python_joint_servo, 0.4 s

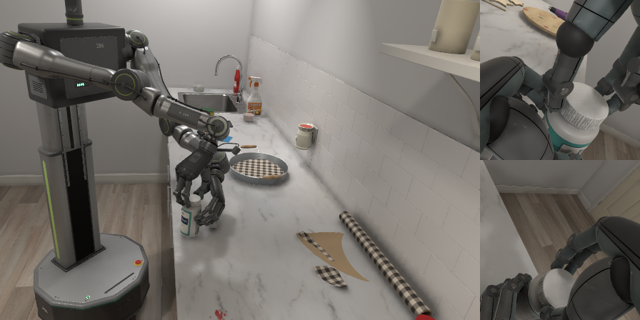R joints 84 -6 0 -18 -97 121, 786 -111 1045, 0 0 -100, -14 -99 0, 48, tips 18 25 148, 29 89 150, 8 93 149, -12 48 78, -25 47 70. L joints 49 -4 40 66 -50 -5, 785 -112 988, -22 -84 -50, -97 26 0, 56, tips 19 -17 148, 25 -90 149, 5 -91 149, -15 -86 145, -33 -87 130. Torso joints 891. Camera 1440 -909 1667, -48 78 -42, 83 55 8
right.servo_j([1.458, -0.111, 0.003, -0.321, -1.687, 2.112])
right.gripper.move(0.048)
right.move_thumb(0.018, 0.025, 0.148)
right.move_index(0.029, 0.089, 0.150)
right.move_middle(0.008, 0.093, 0.149)
right.move_ring(-0.012, 0.048, 0.078)
right.move_little(-0.025, 0.047, 0.070)
left.servo_j([0.847, -0.064, 0.693, 1.152, -0.878, -0.090])
left.gripper.move(0.056)
left.move_thumb(0.019, -0.017, 0.148)
left.move_index(0.025, -0.090, 0.149)
left.move_middle(0.005, -0.091, 0.149)
left.move_ring(-0.015, -0.086, 0.145)
left.move_little(-0.033, -0.087, 0.130)
torso.move(0.891)

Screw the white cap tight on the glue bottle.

right.gripper.move(0.028)
right.move_thumb(0.022, 0.065, 0.135)
right.move_index(0.026, 0.065, 0.143)
right.move_middle(0.007, 0.073, 0.143)
right.move_ring(-0.012, 0.048, 0.074)
right.move_little(-0.025, 0.047, 0.067)
left.servo_j([0.847, -0.064, 0.696, 1.150, -0.879, -0.087])
left.gripper.move(0.041)
left.move_thumb(0.022, -0.059, 0.137)
left.move_index(0.024, -0.067, 0.144)
left.move_middle(0.006, -0.077, 0.145)
left.move_ring(-0.015, -0.082, 0.144)
